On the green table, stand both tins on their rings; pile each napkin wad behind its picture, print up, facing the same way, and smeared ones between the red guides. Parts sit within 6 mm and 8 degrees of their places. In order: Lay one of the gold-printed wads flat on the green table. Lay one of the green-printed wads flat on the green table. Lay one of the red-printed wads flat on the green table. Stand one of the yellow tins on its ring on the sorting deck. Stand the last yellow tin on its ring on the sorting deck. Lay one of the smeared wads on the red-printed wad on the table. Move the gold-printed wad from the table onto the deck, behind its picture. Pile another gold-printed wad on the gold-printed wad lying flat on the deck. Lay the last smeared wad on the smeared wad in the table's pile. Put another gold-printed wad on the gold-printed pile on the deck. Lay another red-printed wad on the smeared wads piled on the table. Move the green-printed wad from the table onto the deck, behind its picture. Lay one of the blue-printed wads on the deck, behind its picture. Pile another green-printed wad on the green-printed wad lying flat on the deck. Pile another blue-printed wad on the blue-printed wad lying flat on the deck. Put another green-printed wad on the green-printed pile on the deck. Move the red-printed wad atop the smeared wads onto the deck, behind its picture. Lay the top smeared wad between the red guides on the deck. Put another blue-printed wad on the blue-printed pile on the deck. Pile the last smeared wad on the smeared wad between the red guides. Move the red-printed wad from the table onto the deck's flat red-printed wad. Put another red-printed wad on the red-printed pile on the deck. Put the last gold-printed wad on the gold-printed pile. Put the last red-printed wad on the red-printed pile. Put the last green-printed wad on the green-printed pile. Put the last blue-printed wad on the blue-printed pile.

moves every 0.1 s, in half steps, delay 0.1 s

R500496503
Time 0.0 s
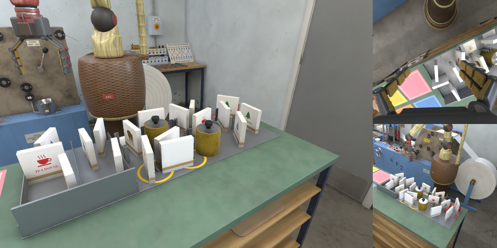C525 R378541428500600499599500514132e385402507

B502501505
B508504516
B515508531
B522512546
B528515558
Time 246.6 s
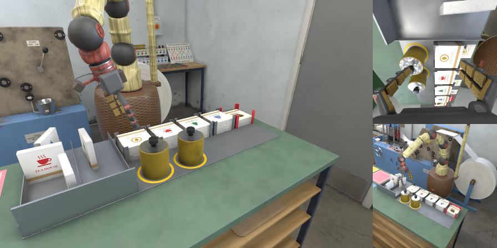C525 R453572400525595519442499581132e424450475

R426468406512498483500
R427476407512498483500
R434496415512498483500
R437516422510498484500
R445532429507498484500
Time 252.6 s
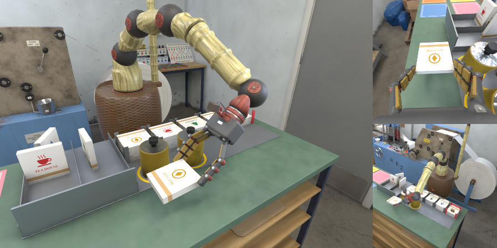C525 R506592363437567461446499584103e485500460

R495524504
R497508503
Re503534495
hold
hold
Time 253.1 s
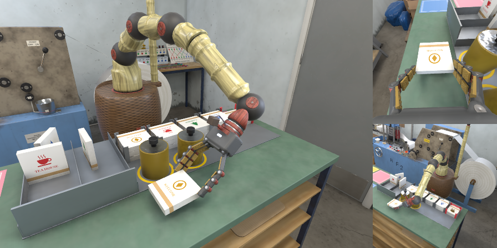C525 R507602364437566459446500584103e486505460

hold
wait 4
R494500502
R494506502
R496520501
R497530500500500500529
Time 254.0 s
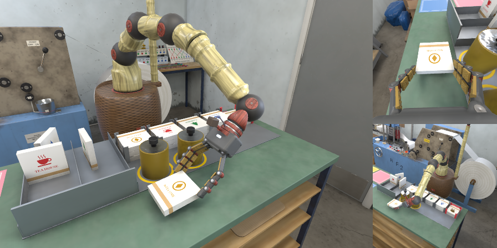C525 R506603364437566459446500584103e486505459

R497526500
R498512501
R497502503
hold
hold
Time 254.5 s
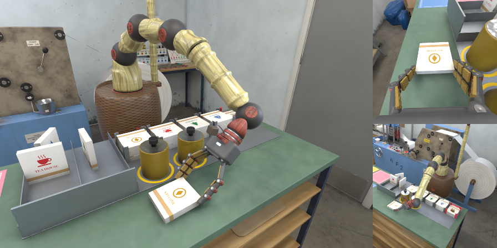C525 R506609364437566459446500584105e487510459

hold
hold
hold
hold
R496482501499502496500
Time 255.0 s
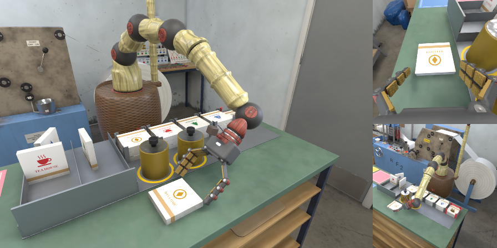C525 R506609364437566459446500584132e487510459

R494466499497508490500
R489458496491520476500
R485462494487532462500
R481470492485546450500
R480478491486556444500
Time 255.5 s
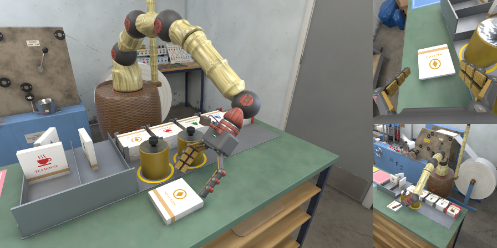C525 R505602363443574463459514590132e482501459

R480482488489560445500
R481482489491562448500
R480482491495564450500
R480482491499566452500
R480480491505570455500
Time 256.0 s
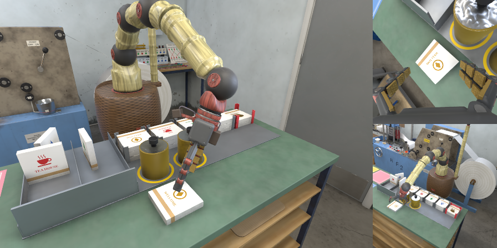C525 R500598360469593479525529592132e469490455

R481482489509570457500
R482494491511564463500
R484510493513552471500
R490520498511534481500
R496520498505516491500
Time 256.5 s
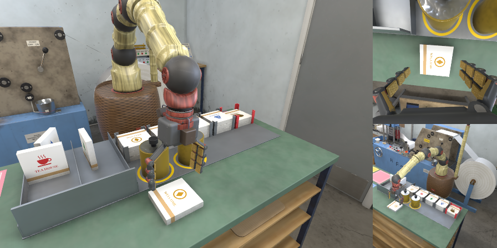C525 R496595357494600495577507564132e456488448

R497510503502506496500
hold
hold
R500496503
hold
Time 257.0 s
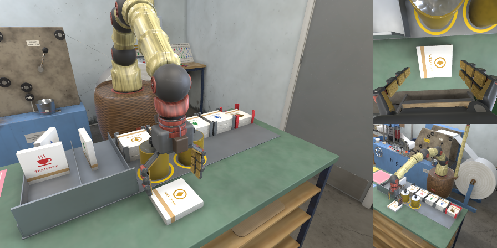C525 R495599356501600500584499554132e455490447

hold
R501498502
R503498503
hold
hold
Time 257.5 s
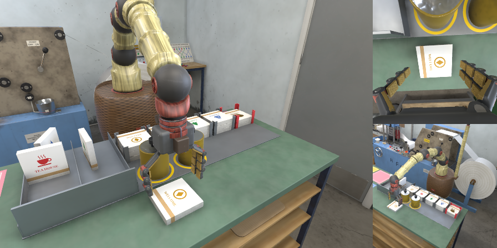C525 R496599356501600500584499554132e455491446

hold
R497500503500498500500
R497506503
R498522504500498500500
R500538503
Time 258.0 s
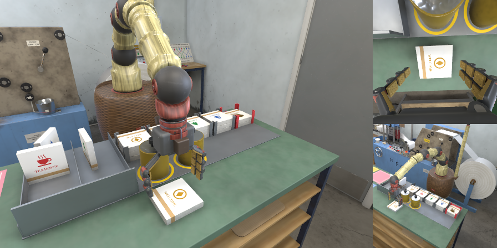C525 R496601356501600500584499555132e455491446

R500546503
R498542501498500501460
R497526503497500500460
R498510504499500498460
Re502530493
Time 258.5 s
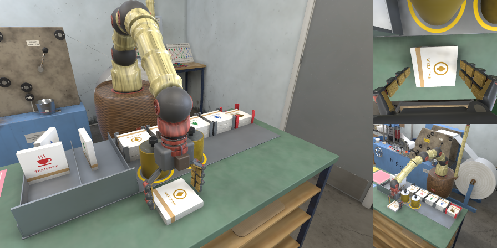C525 R496611356500600499583500555131e456497444

R500498503500500500460
R500496500500500500460
R498496501500500500460
R497498503500500500490
R498500504500500500490
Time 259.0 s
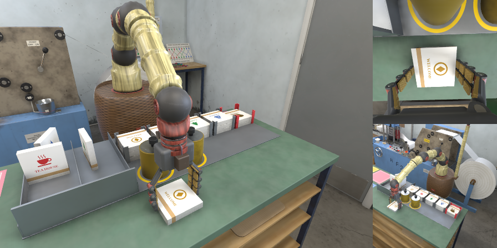C525 R496611356501600499583500555108e456498444

R500500503500500500490
R500502503500500500490
R500502503500500500490
R500500503500500500490
R498492504
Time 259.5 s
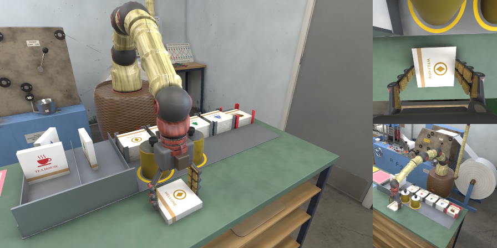C525 R496611356501600499583500555106e456498444

R498480504
R497446503500500500490
R497410505500504500490
R488378517500512500490
R478366536500522500500
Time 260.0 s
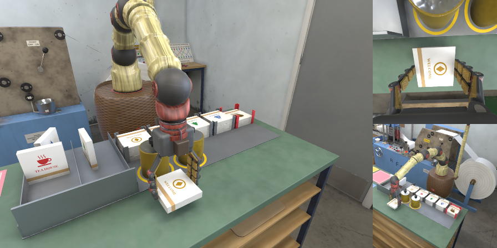C525 R495598357501600499585500553103e455491447

R461376560500540500500
R448394578503554500500
R438418592503564500500
R431444602503572500500
R424472610504578502500
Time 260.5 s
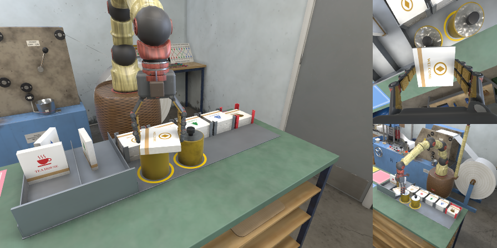C525 R483571376501600498599499510103e445464466

R424492613504580502500
R424514616503582500500
R421544618503584500500
R423566611503578500500
R434582597503568500500
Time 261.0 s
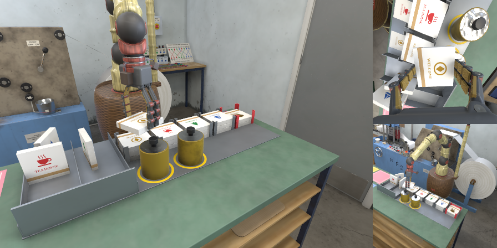C525 R462575407501600498579498438103e433449489

R453574572503550500500
R473546543501528502500
R487516519501512502500
R495502507
R498498504500502500500
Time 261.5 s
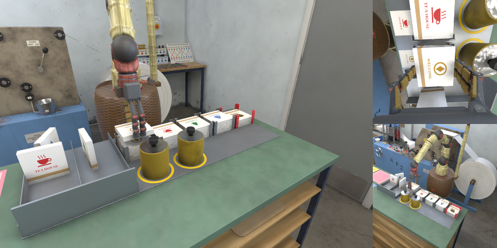C525 R453589420500600500555499416103e429450494

hold
hold
R500502503
R500508503
R500518503
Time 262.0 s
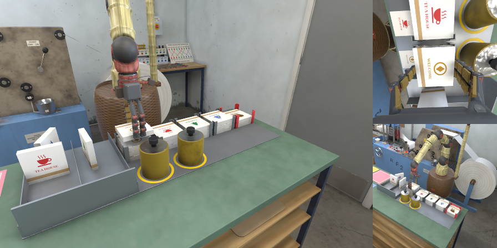C525 R453590420500600499554499416103e429450494

R498526501500500500529
R498522501
R498512501
hold
R498498504
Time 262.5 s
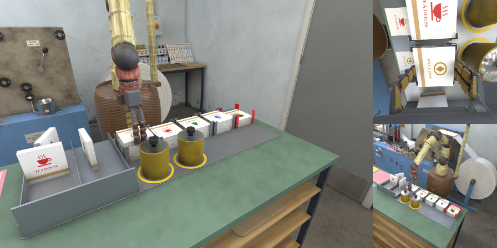C525 R454595420500600500554500416104e430452491

hold
Re498514510
Re498514510
hold
hold
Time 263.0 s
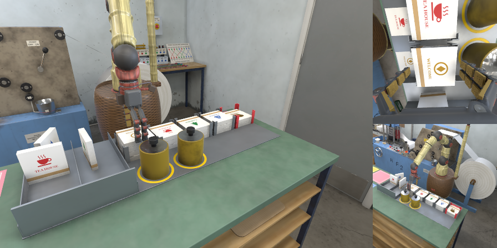C525 R453595420500600500554499416132e430453492

hold
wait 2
R493486498500504500500
R485472491504510502500
R463444476511526507500
R440424461516544513500
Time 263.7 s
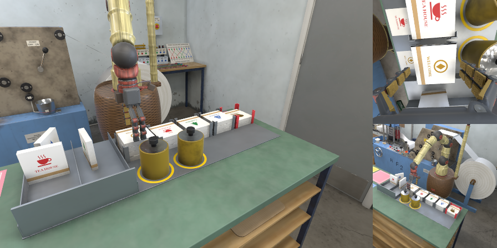C525 R452592419500600501551501414132e429452492

R418430443518562519500
R402454433521572526500
R396472429521574532500
R399478430519572536500
R400478434516570539500
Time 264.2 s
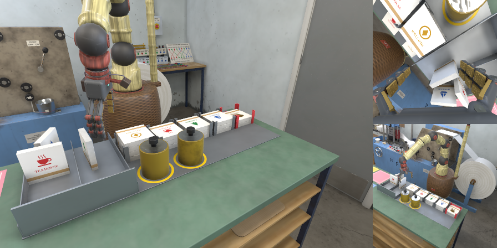C525 R431578404488597521495521402132e425455477

R402478436512568544500
R403480437509564546500
R406482438508560548500
R415492443507554546500
R428508453504544543500
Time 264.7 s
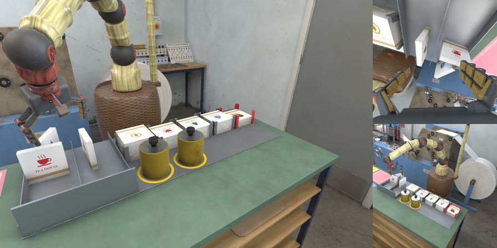C525 R407574387476587543436519426132e419473451

R450518471502528532500
R474518487501514517500
R490510498499504508500
hold
hold
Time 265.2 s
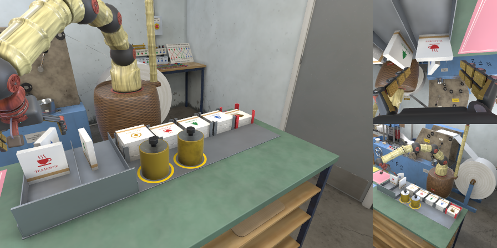C525 R393577377468577555414500450132e415488439

hold
R501502504
R502508506501498502500
R502522506
R503540503
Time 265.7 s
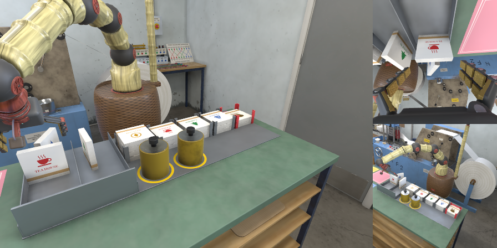C525 R393578377467577554414500449132e416489439

R501560504
R501570504
R501562504
R500548503499500498460
R501528504499500498460
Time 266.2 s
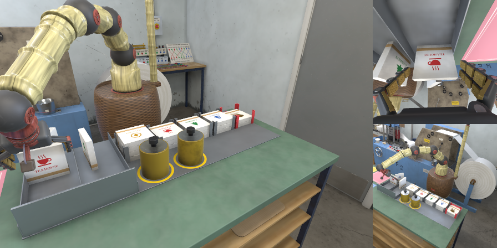C525 R393594377467576555414500448132e416497435

R501512504499500498460
R501502504
hold
R500496503498500501460
R500496503498500501460
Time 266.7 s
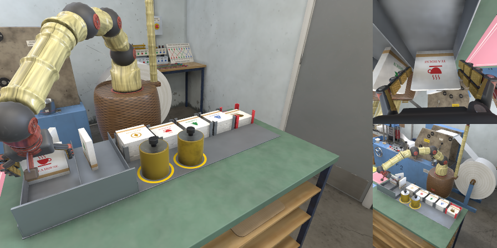C525 R393599378467577555414501448122e416499435

R500496503500500500460
R500496503500500500490
R500498503500500500490
R501498504500500500490
R501498504500500500490
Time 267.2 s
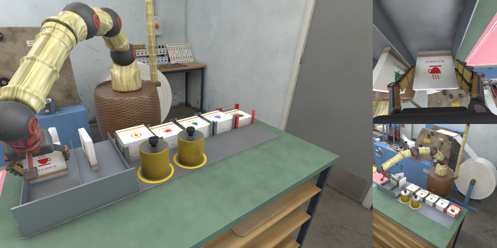C525 R393599377467577555414500448105e416499435

R501498504500500500490
R501498504500500500490
hold
hold
R501492504
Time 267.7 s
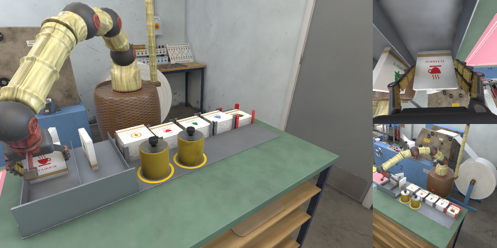C525 R393599377467577555414500448105e416499435

R501480504
R500450503
R501418504500498500490
R506388508502496496500
R516374513505490491500
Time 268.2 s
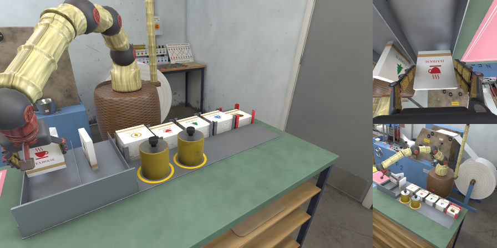C525 R393590377467577554415500448103e416493437

R536376525513472481500e519448526
R558390540522456470500e529448533
R577410554528444462500e536448535
R585428557532436456500e539452535
R586466559533434452500e541470528
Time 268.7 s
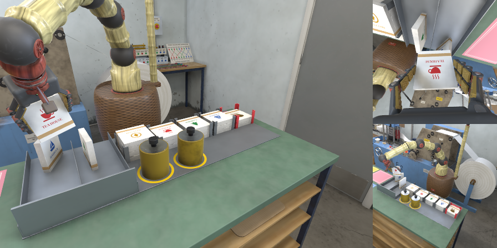C525 R405560385466577554438525426103e422474448

R585498560533436452500
R583522559535436454500
R585534557533436452500
R586538559533438452500
R585536560532438454500
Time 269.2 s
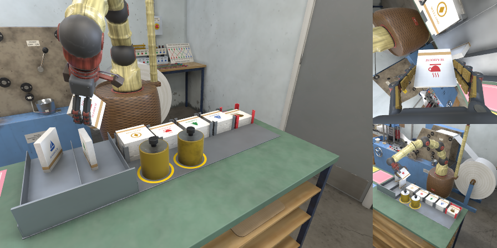C525 R427561401464575556508562422103e432467457

R583538561531438452500
R585538560532438451500
R585538560534438449500
R583540559535438451500
R583540559533438452500
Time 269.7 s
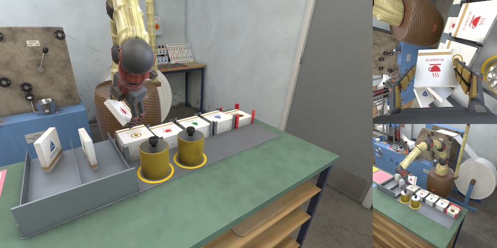C525 R450571416463574557572561467103e443467462

R585540560532438451500
R586540562534438449500
R585540560535438448500
R573536552530446455500
R558526540525458464500
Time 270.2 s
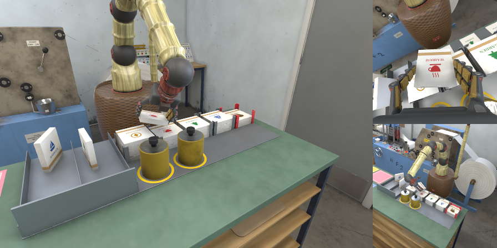C525 R473582432462572558592522533103e456470465

R535516528517474476500
R516508513508488488500
R504502505503496495500
R498498501
hold
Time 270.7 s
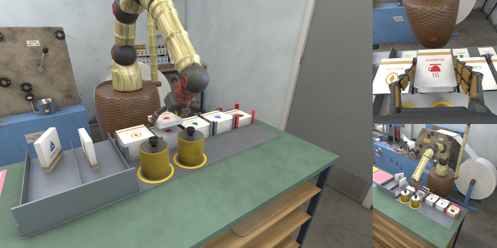C525 R482587438462571559584500554103e462473467

hold
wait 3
R494498499
hold
hold
hold
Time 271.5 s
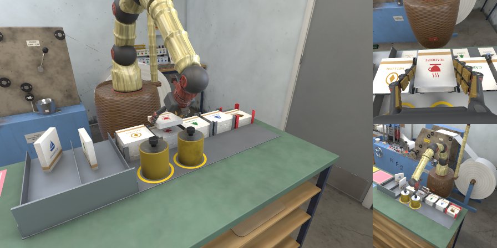C525 R482587438462571559584500554103e462473466

R501500494496500495500
R504506489495500494500
R501516492496500495500
R500526497497500497515
R499522498
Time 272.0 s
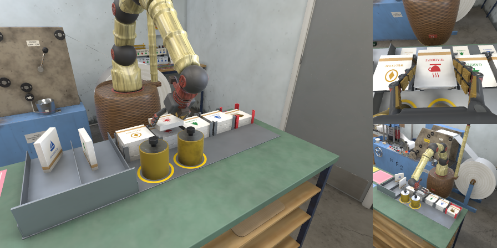C525 R483589436464574557584499555103e461473466

R498512501
hold
hold
R496496501
hold
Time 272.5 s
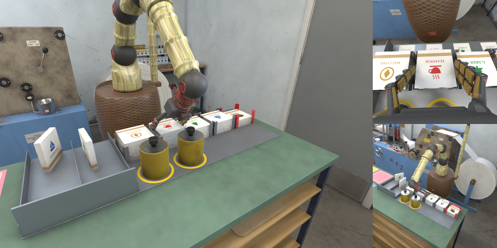C525 R483593436465574557584498554111e462475465

hold
hold
R497488500
R497476500
R490452498501498494500
R481436495501494489514
